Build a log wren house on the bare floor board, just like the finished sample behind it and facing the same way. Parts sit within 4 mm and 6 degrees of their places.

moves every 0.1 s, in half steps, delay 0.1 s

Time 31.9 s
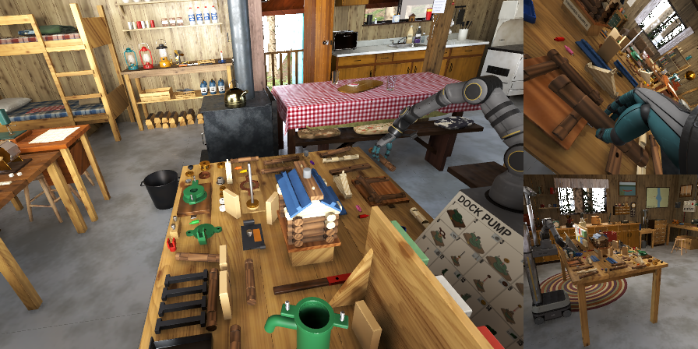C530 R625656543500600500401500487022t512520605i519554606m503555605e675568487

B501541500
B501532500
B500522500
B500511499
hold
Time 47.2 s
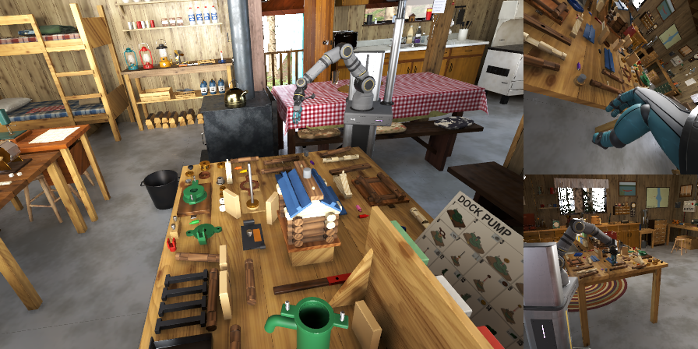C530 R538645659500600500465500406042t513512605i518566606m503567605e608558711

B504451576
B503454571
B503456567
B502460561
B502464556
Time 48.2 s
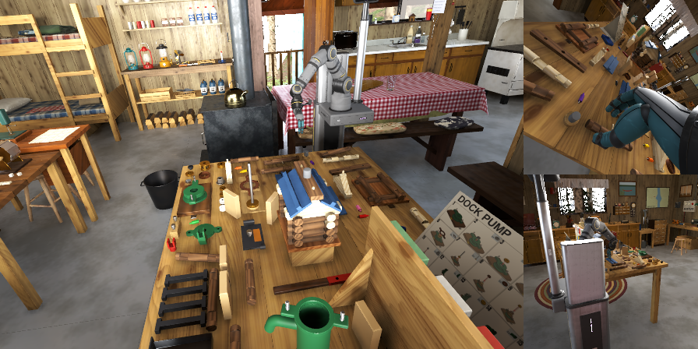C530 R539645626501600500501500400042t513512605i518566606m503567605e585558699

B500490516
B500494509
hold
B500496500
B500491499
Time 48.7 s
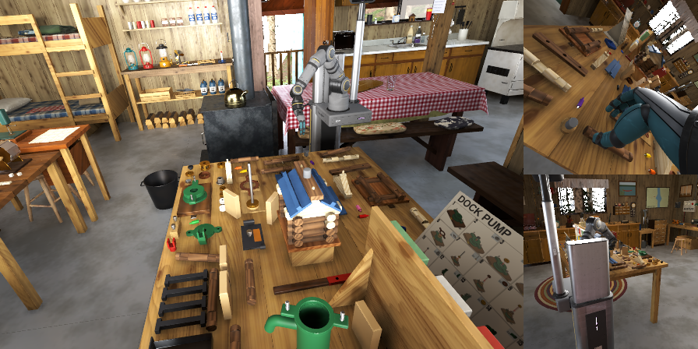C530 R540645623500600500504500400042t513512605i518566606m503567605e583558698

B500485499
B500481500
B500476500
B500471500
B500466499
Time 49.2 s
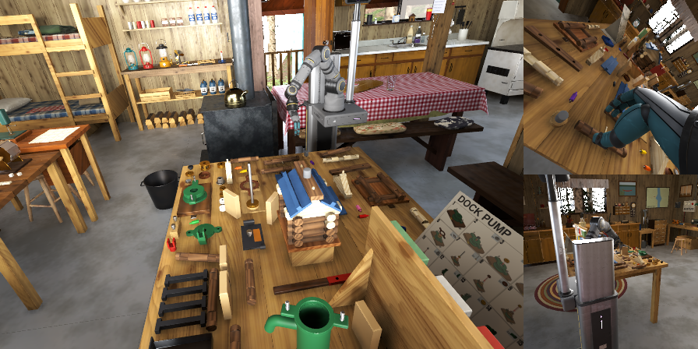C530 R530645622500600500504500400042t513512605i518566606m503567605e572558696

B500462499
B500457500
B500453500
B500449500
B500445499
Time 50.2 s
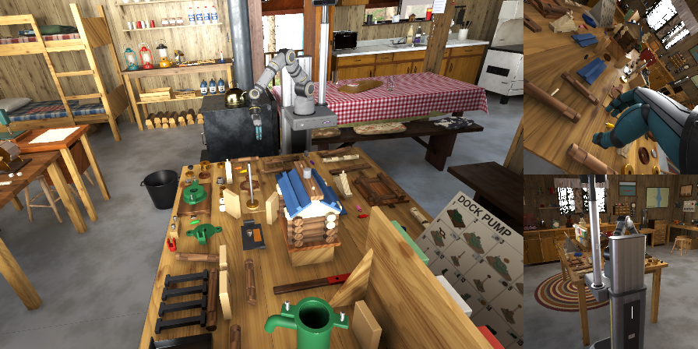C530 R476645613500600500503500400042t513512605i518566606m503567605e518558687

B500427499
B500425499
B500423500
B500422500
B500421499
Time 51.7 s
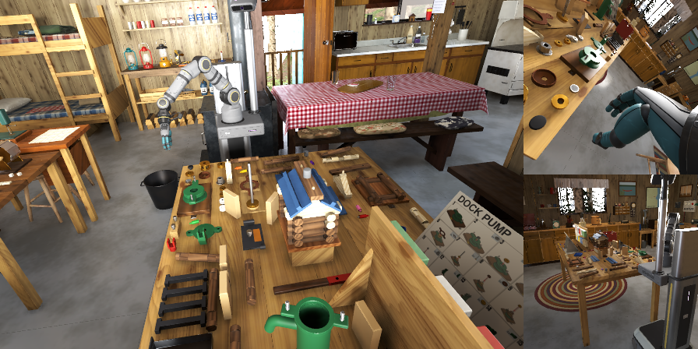C530 R357645596501600500503500400042t513512605i518566606m503567605e400558670

B500431499
B500434500
B500437500
B500439500
B500443499
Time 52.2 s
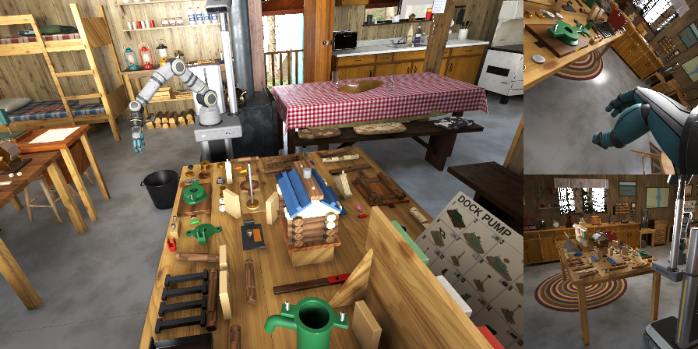C530 R324645591500600500503500400042t513512605i518566606m503567605e367558665

B500447499
B500451499
B500455500
B500459500
B500464500
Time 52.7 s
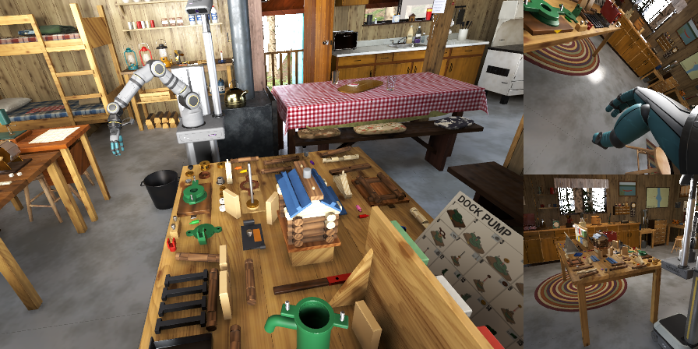C530 R297645588501600500502500400042t513512605i518566606m503567605e343558661

B500469500
B500474500
B500478500
B500483499
B500488499
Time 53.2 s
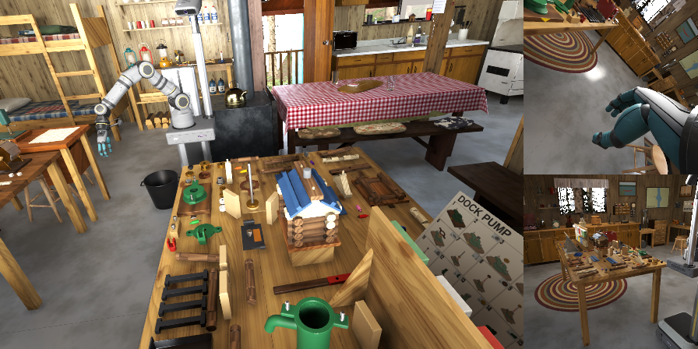C530 R285645586501600500502500400042t513512605i518566606m503567605e330558660

B500494500
B500497502
B500496506
B500492512
B500488519
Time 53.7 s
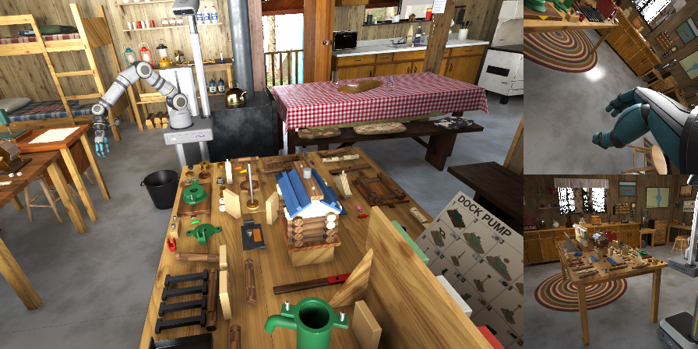C530 R285645584500600500504500400042t513512605i518566606m503567605e328558659

B500483527
B500478534
B501474541
B501470547
B502466553
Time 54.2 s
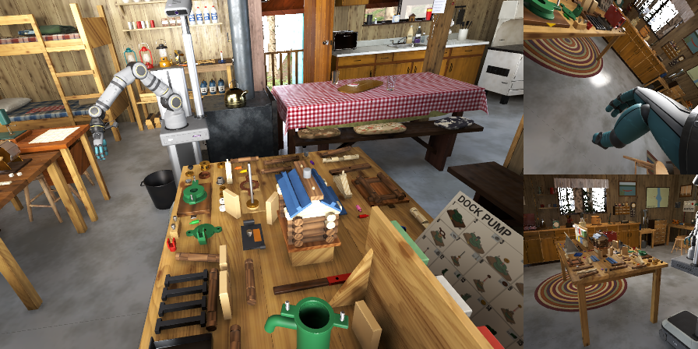C530 R289645574500600500516500401042t513512605i518566606m503567605e322558653

B502462559
B503459564
B503456569
B503453574
B503450578
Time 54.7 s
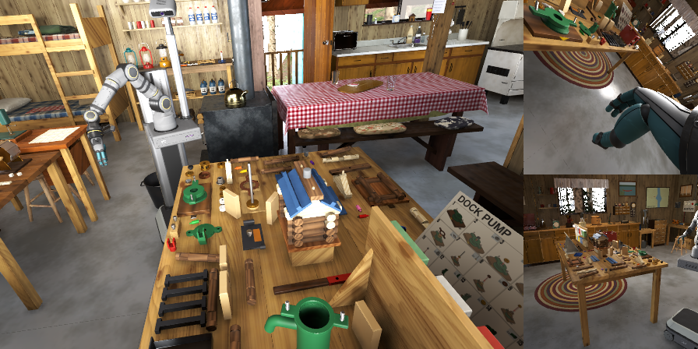C530 R300645557500600500539500408042t513512605i518566606m503567605e313558641

B503448582
B504446584
B505444587
B505443588
B505443590
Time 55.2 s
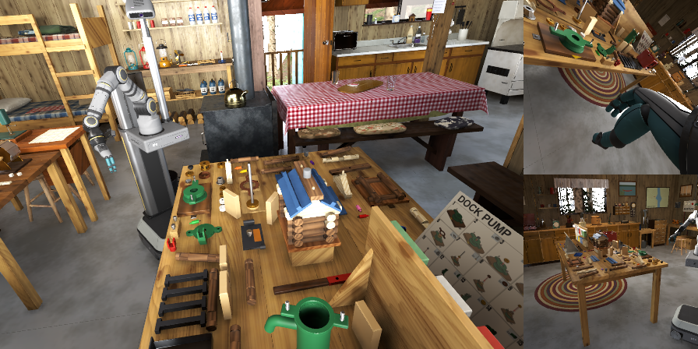C530 R319645538500600500564500423042t513512605i518566606m503567605e307558623

B504443590
B504442590
B505443589
B505444588
B505445587
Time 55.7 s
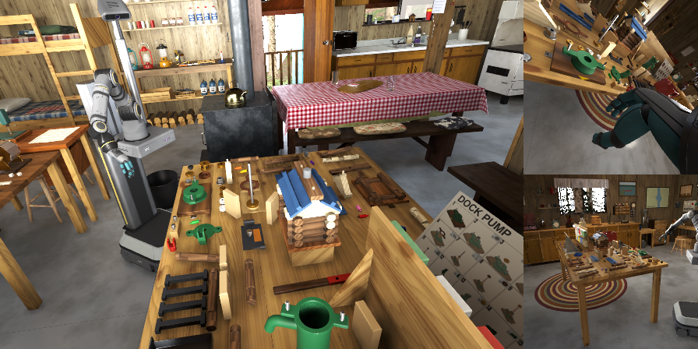C530 R347645525500600500587500450042t513512605i518566606m503567605e306558603

B504446584
B504448581
B503451578
B503453574
B503456569
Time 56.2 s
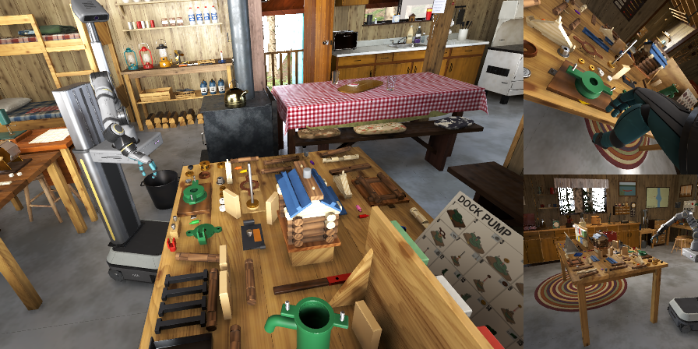C530 R371645522500600500597500476042t513512605i518566606m503567605e311558585

B503459563
B502463558
B501466553
B501470547
B501474540
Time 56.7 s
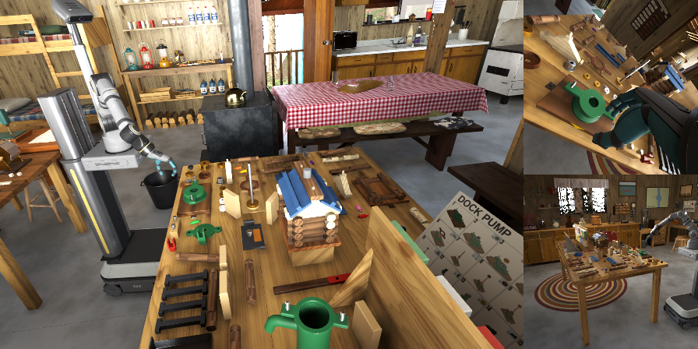C530 R387645524500600501600500494042t513512605i518566606m503567605e317558574

B501479533
B500484526
B500488519
B500492512
hold
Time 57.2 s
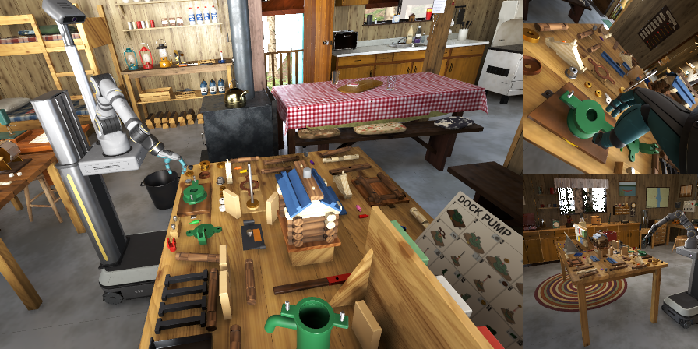C530 R394645525500600501600500503042t513512605i518566606m503567605e321558569

hold
hold
B500499500
B501496500
B502491500
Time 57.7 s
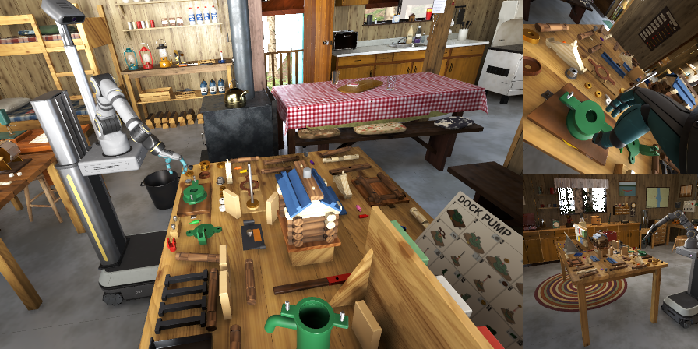C530 R395645525500600500600500502042t513512605i518566606m503567605e321558569

B504484500
B505477500
B507470500
B508464500
B510459500
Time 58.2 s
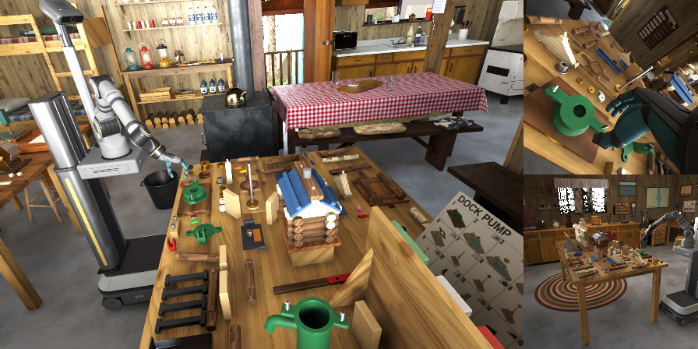C530 R399645513500600500600500502042t513512605i518566606m503567605e326558557

B511453500
B512448500
B513443499
B514439499
B515434500
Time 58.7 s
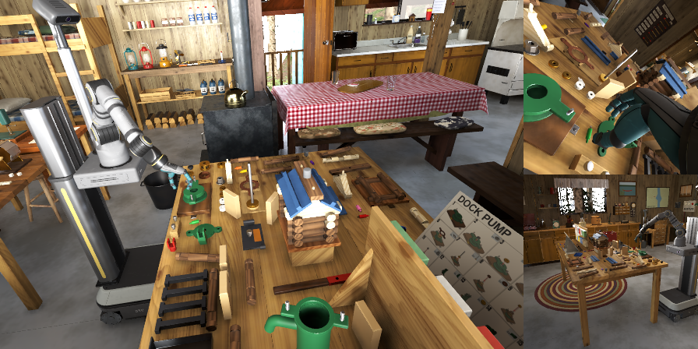C530 R409645487500600500600500502042t513512605i518566606m503567605e336558531

B516431500
B516429500
B517427500
B517425500
B518424499
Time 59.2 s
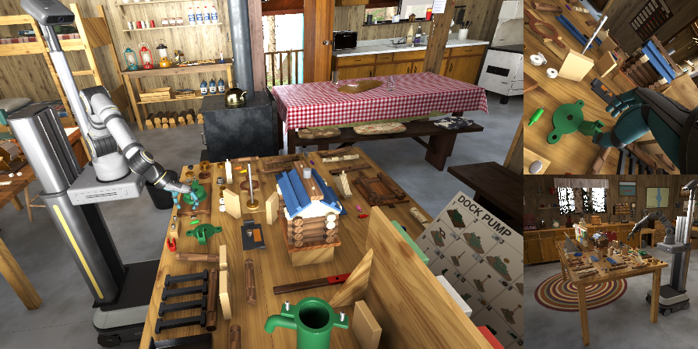C530 R424645448500600500600500502042t513512605i518566606m503567605e349558496

B518424499
B517425500
B517426500
B517427500
B517428500
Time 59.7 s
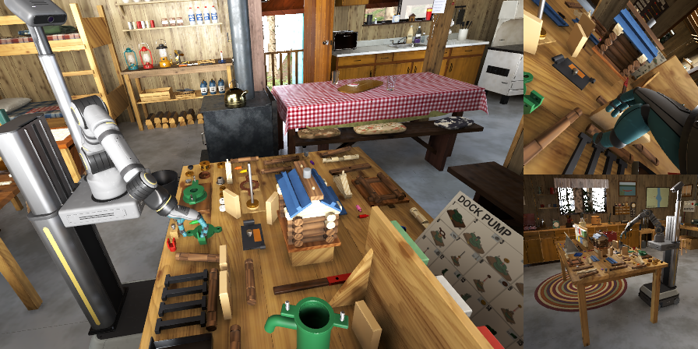C530 R437645415500600500600500502042t513512605i518566606m503567605e363558459

B515431500
B515435499
B514439499
B513443500
B512448500
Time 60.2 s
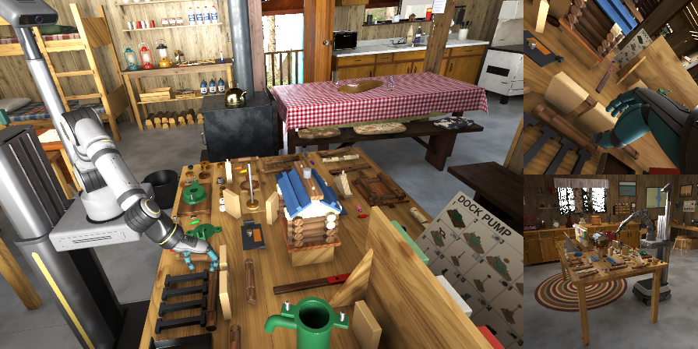C530 R449645384500600501600500502042t513512605i518566606m503567605e375558428

B511453500
B510459500
B508465500
B507471500
B505477500
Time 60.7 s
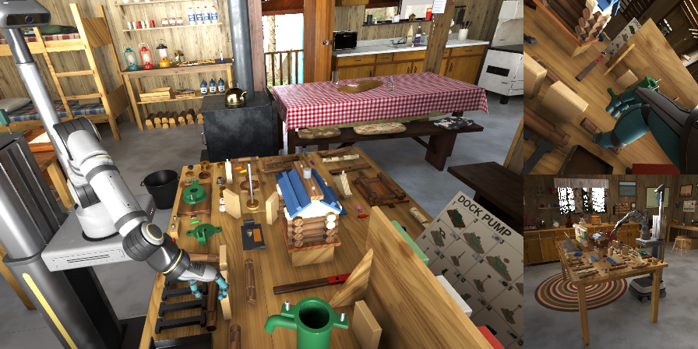C530 R456645364500600501600500502042t513512605i518566606m503567605e383558408

B504483500
B502490500
hold
hold
hold
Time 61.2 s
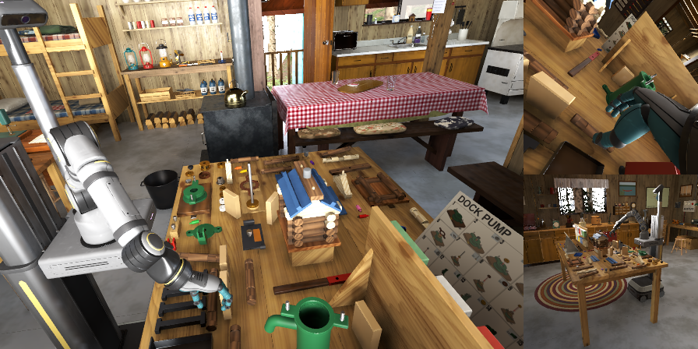C530 R458645360500600500600500502042t513512605i518566606m503567605e385558404

hold
hold
R510516493
R522536484
R535558474
R542572467
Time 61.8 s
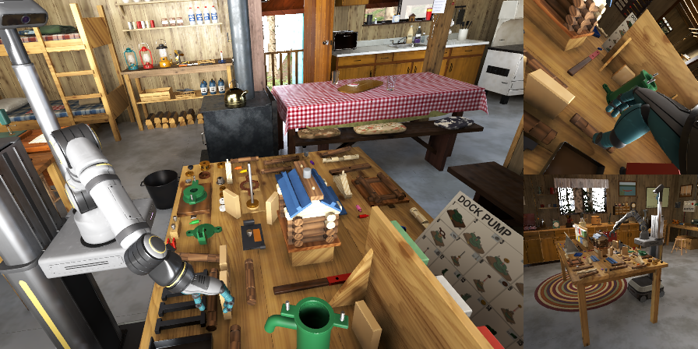C530 R460649358500600501600500502042t513512605i518566606m503567605e387561401

R546576465
R544574466
R536562472
R528548479
R519530488
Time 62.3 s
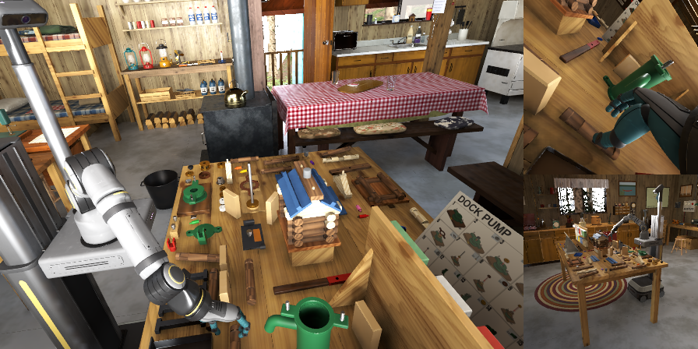C530 R468663352499600501600501502042t513512605i518566606m503567605e395574394

hold
hold
hold
R500500500
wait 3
R499498498
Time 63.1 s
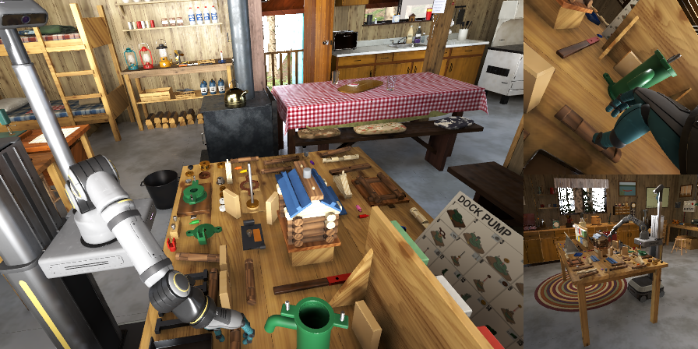C530 R469665351500600500600500502042t513512605i518566606m503567605e396576393

hold
hold
R500498500
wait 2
R500520494499494498500
R500540489499492498500
R500564485499490498500
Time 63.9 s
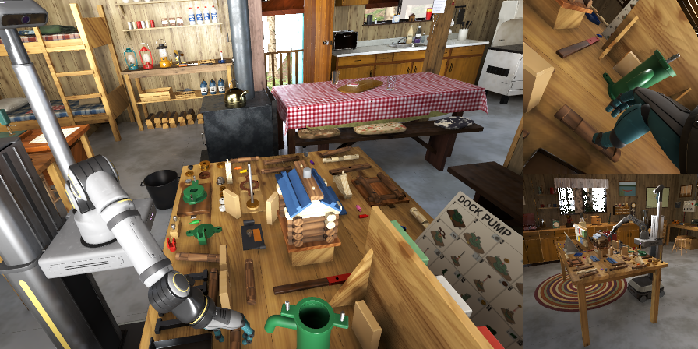C530 R469667350500600500600500504042t513512605i518566606m503567605e396577391

R500572485500492500500
R500570489
R500558496
R501538497
hold
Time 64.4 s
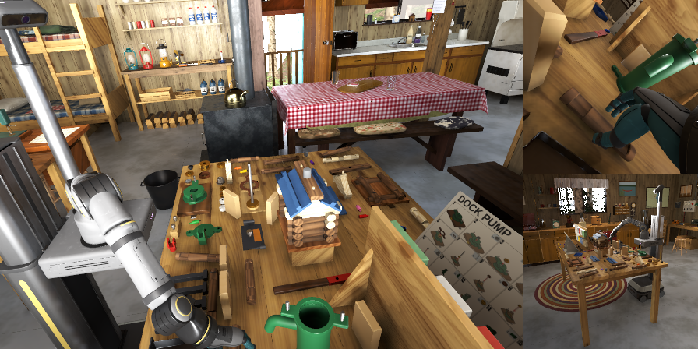C530 R469679348500600500600500508042t513512605i518566606m503567605e397587387

R500506500
hold
hold
hold
Rt500505500i499494500m500495500
hold
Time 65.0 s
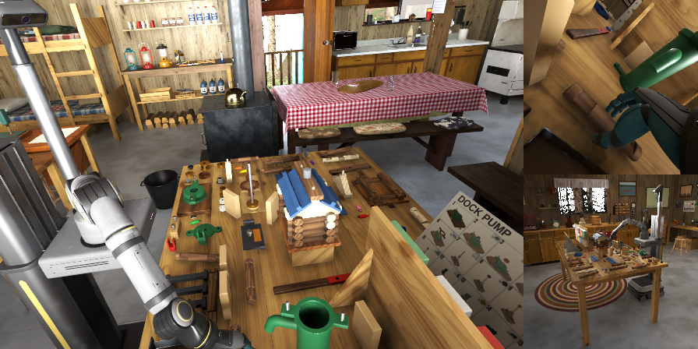C530 R469680348500600500600500508041t513512605i518565606m503566605e397587387

Rt500505500i499494500m500495500
Rt500505500i500493500m500495500
Rt500505500i500493500m500495500
Rt500505500i500492500m500495500
Rt500505500m500495500
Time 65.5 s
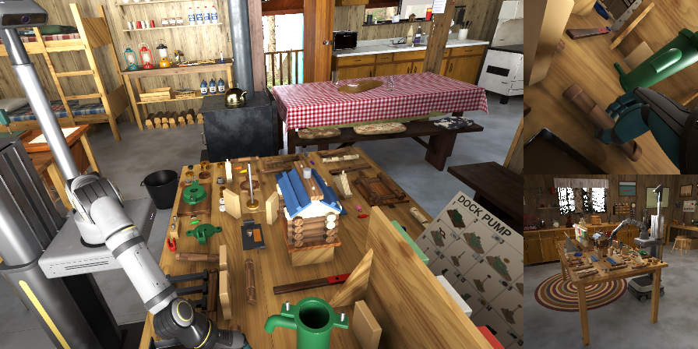C530 R469680348500600500600500508025t513519605i518556606m503558605e397587387

Rt500500499i500498499m500495500
Rm500494500
Rt500508498i500492498m500499499
Rt501516497i500489498m500499499
Rt501521495i500487496m500498498
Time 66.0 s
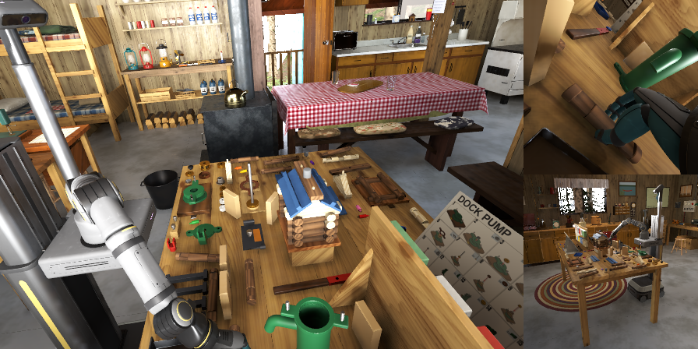C530 R469680348500600500600500508023t513519605i518554606m503555605e397587387

R501488502t501519495i499487496m500496498
R501468502
R501440502
R500414500t503517496
R499388503500498500500
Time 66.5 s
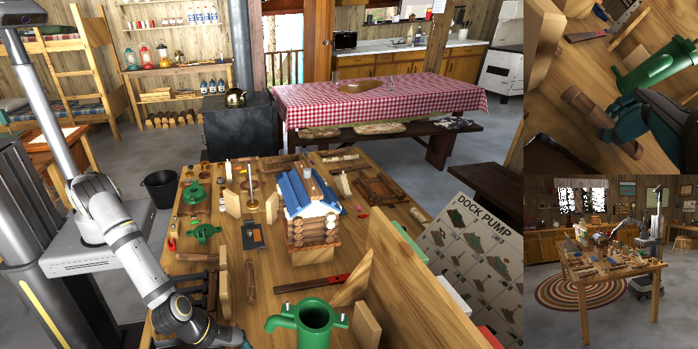C530 R469671348500600500600500508022t512520605i518554606m503555605e396583388

R498368505
R493360525500494500500
R487362556500486500500
R476388593500476500500
R467424627501468502500
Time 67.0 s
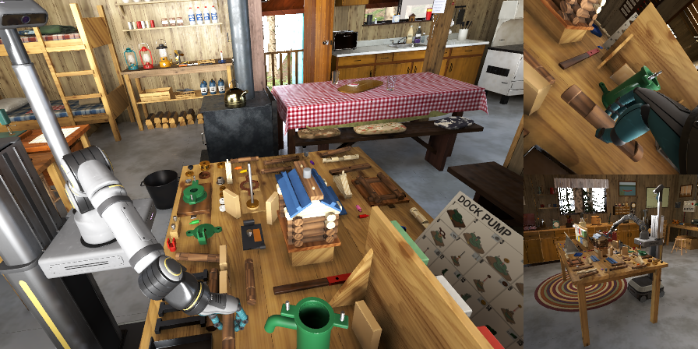C530 R467646357501600500599499515022t513520605i518554606m503555605e391567397

R461460649501462502500
R460484662501460502500
R462496668501458502500
R466500671501456502500
R470502671501454502500
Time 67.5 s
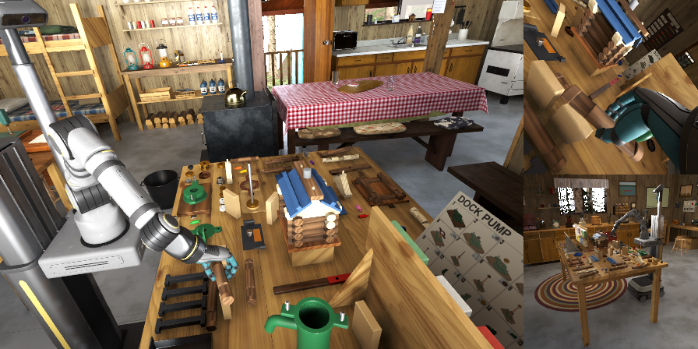C530 R460642388501600500591500541022t513520605i518554606m503555605e382554409

R477502672501454502500
R485502671501454502500
R494502672501454502500
R501502671500454500500
R507502671500456500500
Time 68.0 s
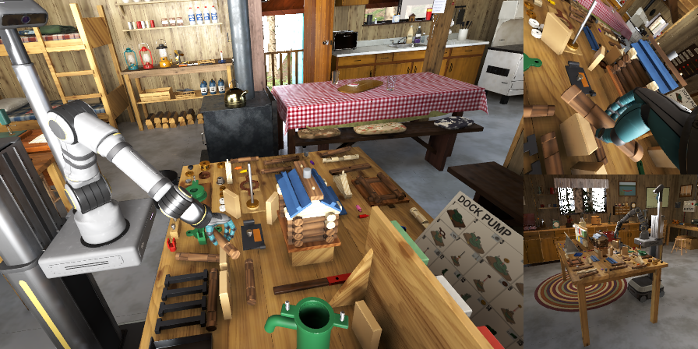C530 R458643418500600499576500565022t513520605i518554606m503555605e379550419

R505500672500458500500
R501500671501460502500
R490500671503460501500
R483500670503462501500
R473500668502464499500
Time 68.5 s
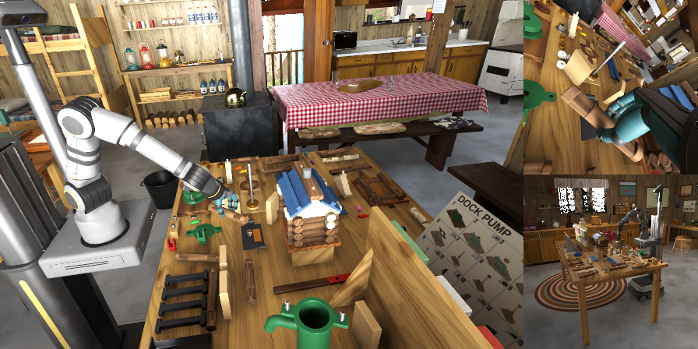C530 R457643455500600499553501585022t513520605i518554606m503555605e383550425

R464500667500464500500
R454500663500464500500
R441500659500464500500
R431498655502464499500
R420500651502464499500
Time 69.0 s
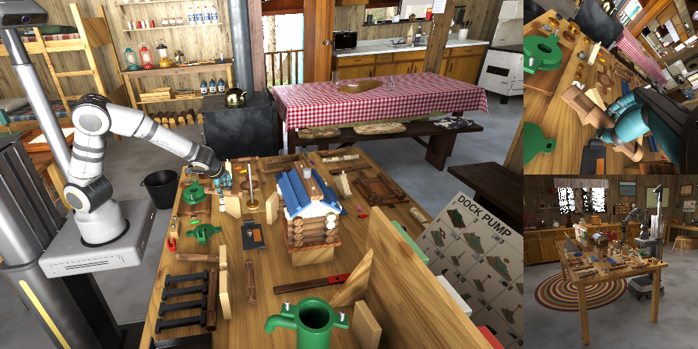C530 R447643487500600499531501595022t513520605i518554606m503555605e385550432

R414500647502464499500
R412500646500462500500
R414498645501462502500
R418498645501462502500
R425498640503462501500
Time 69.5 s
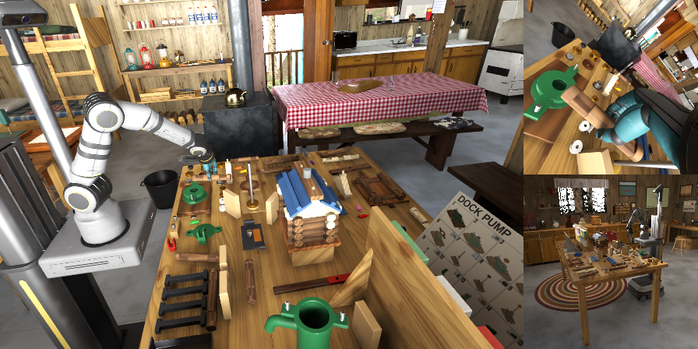C530 R432643513500600499509501600022t513520605i518554606m503555605e388552440

R431500631502464499500
R440500614502468499500
R450500597500472500500
R463498572500480500500
R478498542
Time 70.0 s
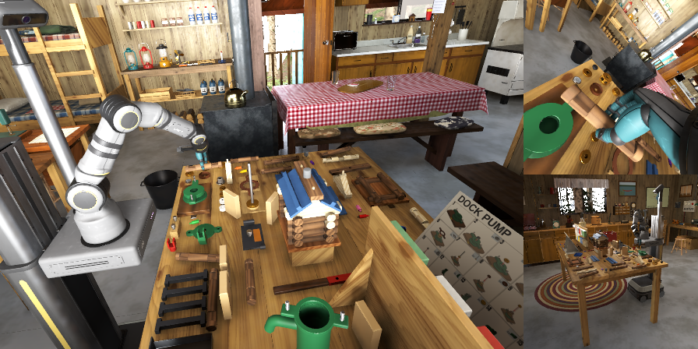C530 R420643536500600499487501599022t513520605i518554606m503555605e393557451

R490498517502494499500
hold
hold
hold
hold
hold
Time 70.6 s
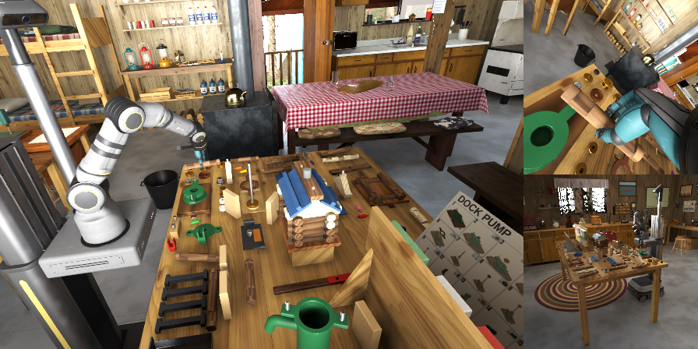C530 R419643538500600500485500599022t513520605i518554606m503555605e393558453

R501498497
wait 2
R501498497 B497503500
B489511500
B478522499
B468533499
B462539499
